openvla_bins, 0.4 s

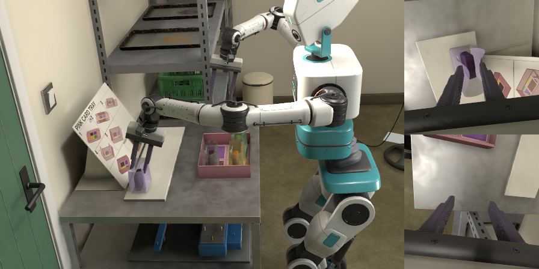R 81 -173 2117, -14 87 47, -99 -16 1, 72. L -227 118 1769, -24 85 48, -96 -26 -2, 34. Base. Camera 1003, -7 -88 -46

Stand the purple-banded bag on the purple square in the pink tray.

128 128 128 128 128 128 143 128 128 128 128 128 128 22 128 128 128
